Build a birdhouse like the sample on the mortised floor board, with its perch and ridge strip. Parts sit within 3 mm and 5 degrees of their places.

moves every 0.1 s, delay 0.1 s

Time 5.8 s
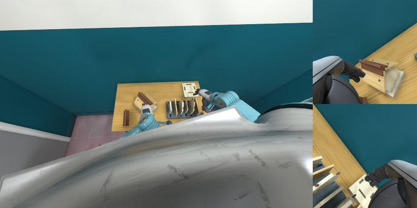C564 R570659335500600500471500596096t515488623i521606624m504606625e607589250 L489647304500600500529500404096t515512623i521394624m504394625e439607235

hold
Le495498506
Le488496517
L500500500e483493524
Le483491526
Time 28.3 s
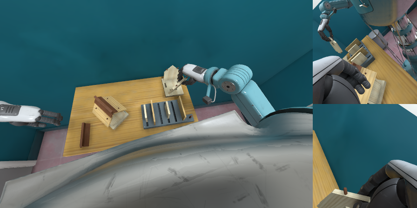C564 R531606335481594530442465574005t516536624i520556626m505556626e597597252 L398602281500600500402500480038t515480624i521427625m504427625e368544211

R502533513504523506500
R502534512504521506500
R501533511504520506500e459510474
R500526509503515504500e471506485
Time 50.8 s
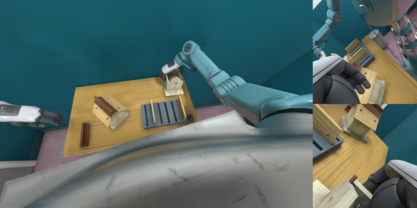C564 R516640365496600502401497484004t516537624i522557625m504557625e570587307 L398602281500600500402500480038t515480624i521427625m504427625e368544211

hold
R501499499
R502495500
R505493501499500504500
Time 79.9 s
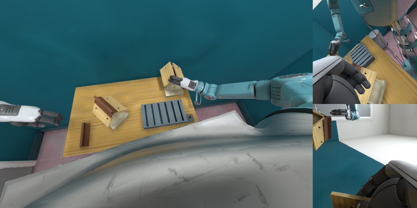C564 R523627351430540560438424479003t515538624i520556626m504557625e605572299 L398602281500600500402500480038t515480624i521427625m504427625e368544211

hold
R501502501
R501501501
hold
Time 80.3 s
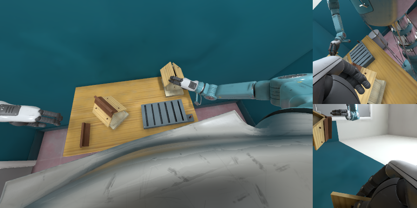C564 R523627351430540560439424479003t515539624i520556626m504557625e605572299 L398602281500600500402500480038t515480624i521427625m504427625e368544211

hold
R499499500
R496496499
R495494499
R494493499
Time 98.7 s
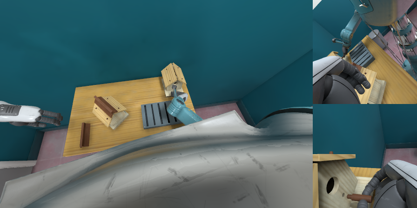C564 R531651347465559573593534517001t517534606i519556608m506545564e572607255 L398602281500600500402500480038t515480624i521427625m504427625e368544211

hold
hold
R500500500498503500500
R499500501497505500500t500502499
R498500503
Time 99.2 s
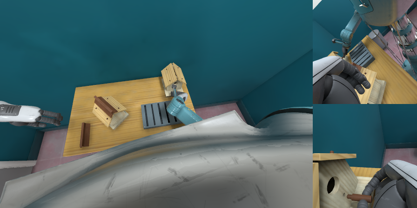C564 R531651347466560573593534515001t517534606i519556608m506545564e570608255 L398602281500600500402500480038t515480624i521427625m504427625e368544211

R499500505499502500500
R500500506
R499500506
R499499506
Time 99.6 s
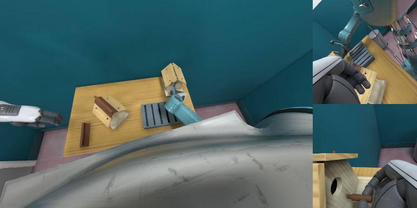C564 R530652349469561572593535511001t517534606i519556608m506545564e568608257 L398602281500600500402500480038t515480624i521427625m504427625e368544211

R499499505
R499500504501500500500
R499501502502499500500
R500502501504499500500
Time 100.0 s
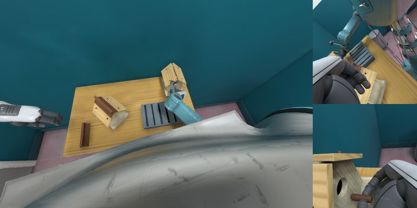C564 R530651351469561573593535511001t517534606i519556608m506545564e567608259 L398602281500600500402500480038t515480624i521427625m504427625e368544211

R500502501504500501500
R500501500504500501500
R500500500503500501500
hold
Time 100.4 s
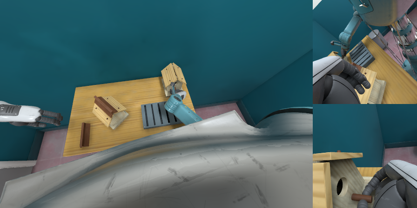C564 R530652352468557576593535513001t517534606i519556607m506545564e567608258 L398602281500600500402500480038t515480624i521427625m504427625e368544211

hold
R500500501500499500500
hold
R500500501500499500500
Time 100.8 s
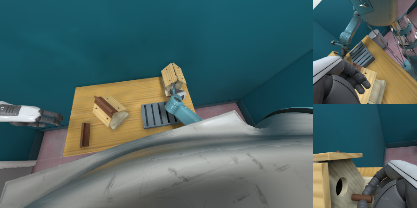C564 R530652352467556576593535514001t517534606i519556607m506545564e568608258 L398602281500600500402500480038t515480624i521427625m504427625e368544211

hold
hold
Rt500501500i500498499
Rt501500500i500499500
Rt500499500i500501500
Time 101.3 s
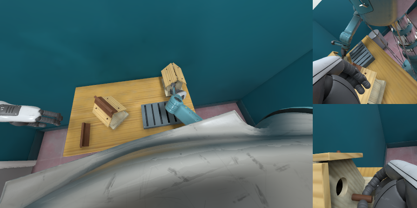C564 R530652352467556576593535515001t517534606i519556608m506545564e568608258 L398602281500600500402500480038t515480624i521427625m504427625e368544211

Rt500498500i500502500
Rt500497500i500502500
Rt500497500i500503500
Rt500493501i499508500m500499504
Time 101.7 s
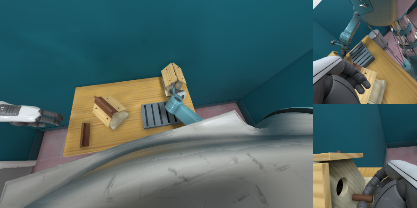C564 R530652352467556576593535515005t517531606i519559608m506545564e568608258 L398602281500600500402500480038t515480624i521427625m504427625e368544211

Rt500496500i499508500m500500506
Rm500500506
Rm500500506
R501499499 L500505500
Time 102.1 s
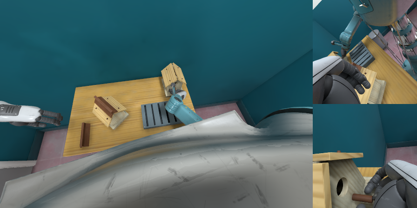C564 R530652352467556576593535515013t517527606i518566608m506544571e568608258 L398602281500600500402500480038t515480624i521427625m504427625e368544211

R502497496 L500513500
R503494491m500500501 L500525499
R505489486e511499490 L500539499
R506485481e514498486 L501551498
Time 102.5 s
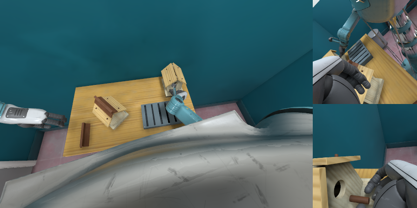C564 R531650349467556576592535515013t517527606i518567608m506544574e569608256 L398610281500600500402500480038t515480624i521427625m504427625e368546211

R505482478e513497483 L501556498
R504483480 L501556498500501501500
R503487485 L501555498
R502492491 L501547499
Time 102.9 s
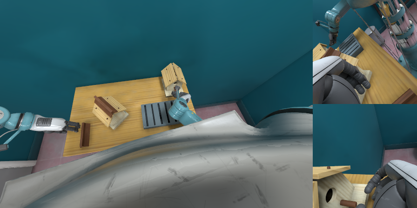C564 R533643341466556576592535515013t517527606i518567608m506544574e574607250 L398633281500600500402500481038t515480624i521427625m504427625e370556214

L500534499
L500520500
L500508500
hold
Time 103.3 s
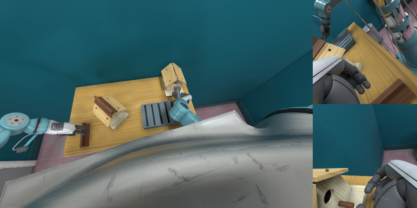C564 R533642339467556576593535515013t517527606i518567608m506544574e575606248 L398646280500600500402500481038t515480624i521427625m504427625e374565217

hold
L500500500
L500501500t500497500i500503500m500503500
L500504500t500495500i500505500m500505500
L500508500i500505500m500505500
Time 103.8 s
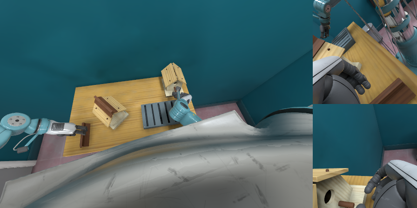C564 R533642340467556576593535515013t517527606i518567608m506544574e575606248 L398646280499600500402499481033t515477624i521429625m504429625e374566217

L500513500500499500500t500496500i500504500m500504500
L500516500m500501500
L500513500t500493499i500505499m500502500
L500509501t499500500i500501500m500501500
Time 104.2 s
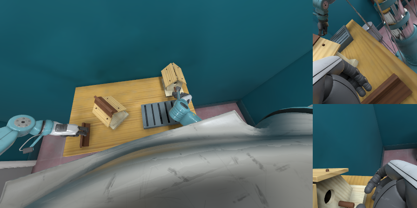C564 R533642340467556576593535515013t517527606i518567608m506544574e575606248 L398651280500600500402500480026t516474624i521433625m504433625e375568218

Lt500495499i500504499m500503499
L500501500t500502500i500498500m499500500
L500500500m500499500
hold
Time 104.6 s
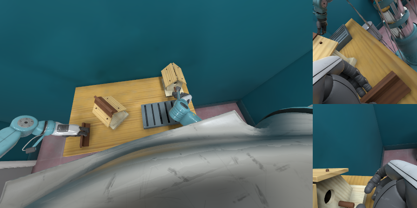C564 R533641340467556576593535515013t517527606i518567608m506544574e575606248 L398653280500600500402499480021t515471624i521435625m504434625e376570218

hold
Lt500497500i500503500m500504500
L500501499
Lt500497500i500504500m500505500
Lt500497500i500504500m500505500
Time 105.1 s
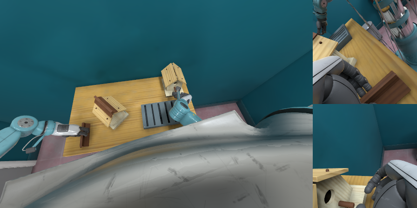C564 R533642340467556576593535515013t517527606i518567608m506544574e575606248 L398653280499600500402499480020t515471624i521436625m504436625e376570218

Lm500505500
Lt500497500i500504500m500505500
Lt500497500i500504500m500505500
L500499500i500504500m500505500
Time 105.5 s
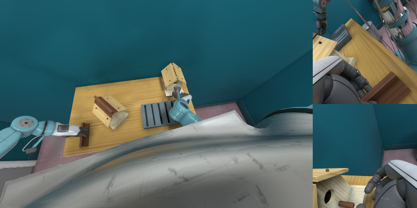C564 R533642340467556576593535515013t517527606i518567608m506544574e575606248 L398653280499600500402499480011t515468624i521441625m504442625e376570218

L500496500t500502500i500504500m500500499
L500490500m500499499
L500478500t500494499i500502499m500503499
L500466501t501486497i500504498m500505499
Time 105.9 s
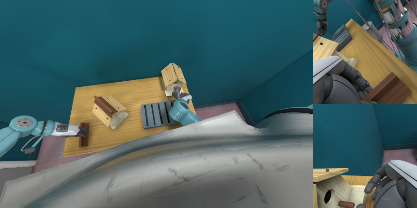C564 R533642340467556576593535515013t517527606i518567608m506544574e575606248 L398651280499600500402499480011t515469624i521444625m504443625e375569218

L500455501t501482495i499507497m500507498
L500448500i499508497
L500443499i499510497m501507497
L500442500m501507497
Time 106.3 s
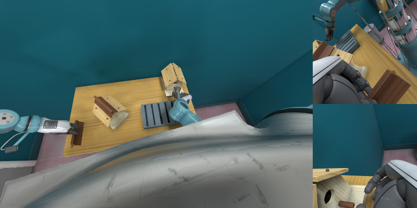C564 R533642340467556576593535515013t517527606i518567608m506544574e575606248 L398631280499600500402499480007t516466624i521443625m504444626e370555213

L500444500i500510496
L500448500
L500459500
L500472500
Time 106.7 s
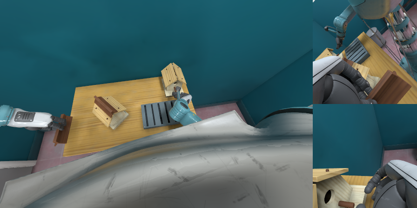C564 R533642340467556576593535515013t517527606i518567608m506544574e575606248 L398610280499600500402499480007t516466624i521444625m504445626e368547210

L500486500
hold
L500499501
hold
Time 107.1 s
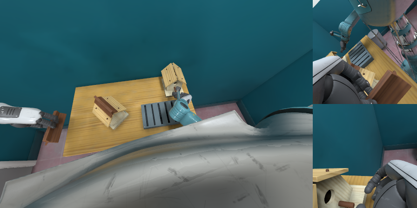C564 R533642340467556576593535515013t517527606i518567608m506544574e575606248 L398603280499600500402499480007t516466624i521444625m504445626e368544210

L500500500
L500505499501500500500
L500512497503500500500
L500524495506500500500
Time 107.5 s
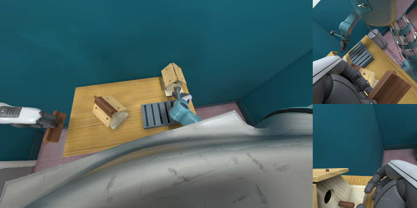C564 R533642340467556576593535515013t517527606i518567608m506544574e575606248 L398603280500600500402500480007t516466624i521444625m504445626e368544209

L501536492509500501500
L501547491509500501500
L500552492508500501500i499508497
L501554495507500500500
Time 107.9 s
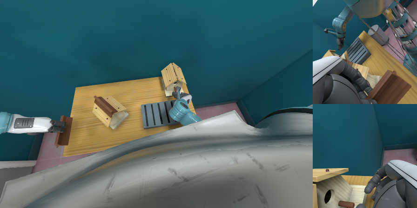C564 R533641340467556576592535515013t517527606i518567608m506544574e575606248 L398617278499599511402501480007t516466624i521444625m504445626e368543206

L501553496506500500500e504523504
L501547496504500501500
L500539498
L500530498501500501500
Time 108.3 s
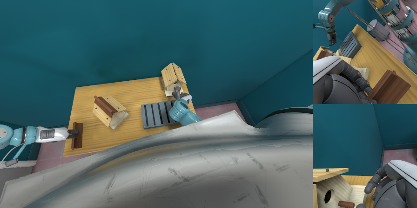C564 R533642340467556576593535515013t517527606i518567608m506544574e575606248 L398641276498598519402502481007t516466624i521444625m504445626e371555208

L500521499
L500514500
L500512500t500485495m500508496
L500510500
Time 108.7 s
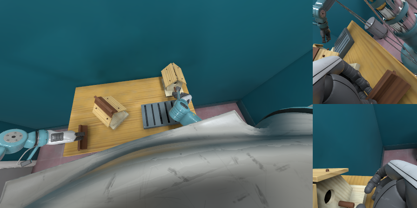C564 R533642340467556576593535515013t517527606i518567608m506544574e575606248 L399649276498598520402502481007t516466624i521444625m504445626e372559209

L500508500
L500504500
hold
hold
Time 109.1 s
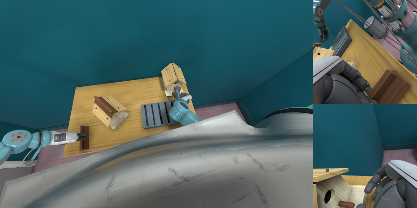C564 R533642340467556576593535515013t517527606i518567608m506544574e575606248 L398652276498598520402502481008t516466624i521443625m504445626e373562209

Lt500492498i500504499m501504499
Lt501500500i500501500m500501500
Lt500501500i500499500m500499500
L500502500t500501500i500498500m500498500
Lt500502500i500498500m500497500
Lt500502500i500497500m500497500
Lt500508500i500491500m500489500
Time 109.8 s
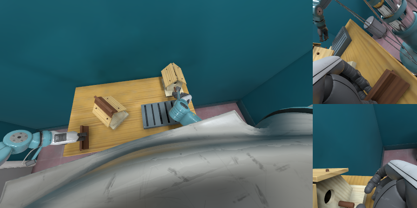C564 R533642340467556576593535515013t517527606i518567608m506544574e575606248 L398653276498598520402502481012t516469625i521442625m504443626e373562210

Lt499512500i500486500m500485500
Lt499509500
hold
hold
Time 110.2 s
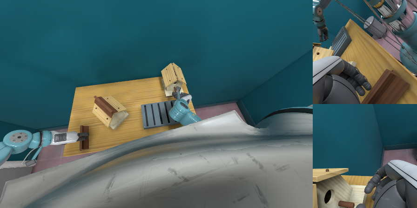C564 R533642340467556576593535515013t517527606i518567608m506544574e575606248 L399653276498598520402502481037t515479625i521428625m504428626e373562210

hold
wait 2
L500497500
L500493500
L499487500499499500500
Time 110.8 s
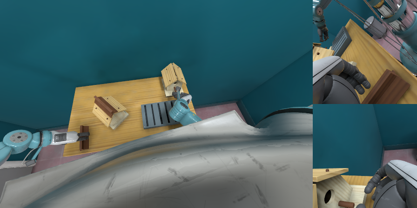C564 R533642340467556576593535515013t517527606i518567608m506544574e575606248 L399652276498598520402502481039t515480625i521427625m504427626e373561209

L499482501496498499500
L499482502492497499500
L498488503488496498500
L498496503487496498500
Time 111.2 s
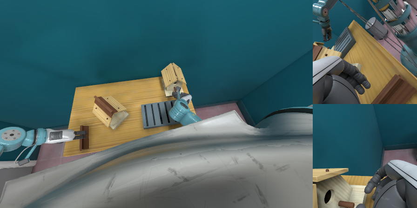C564 R533642340467556576593535515013t517527606i518567608m506544574e575606248 L398646276498599514402501478039t515480625i521427625m504427626e371558210

L499501502490497498500
L500503501495498499500
L500502500498499500500
hold
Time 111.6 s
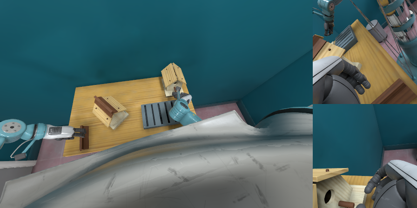C564 R533642340467556576593535515013t517527606i518567608m506544574e575606248 L398646276500600500404500473039t515480625i521427625m504427626e372561213

hold
L500504500t500496500i500503500m500504500
L500508500t500493500i500505500m500506500
L500514500i500505500m500506500
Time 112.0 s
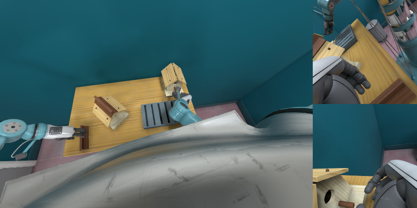C564 R533642340467556576593535515013t517527606i518567608m506544574e575606248 L398647276500600500404500473035t515478625i521428625m504429626e372562214

L500516500t500498500i500501500m500502500
L500514500t500494499i500504499m500503499
L500510500t500499500i500502500m500501500
Lt500496499i500503500m500502499
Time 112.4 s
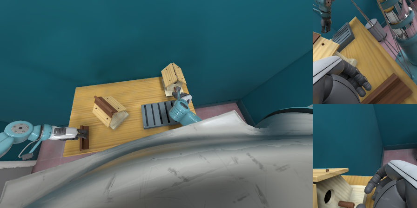C564 R533642340467556576593535515013t517527606i518567608m506544574e575606248 L398652276500600500404500473026t515473625i521432625m504433626e374565215

Lt500501500i500500501m501500500
hold
Lm500499500
hold
Lt500496500i500507499m500505500
L499501499m500505500
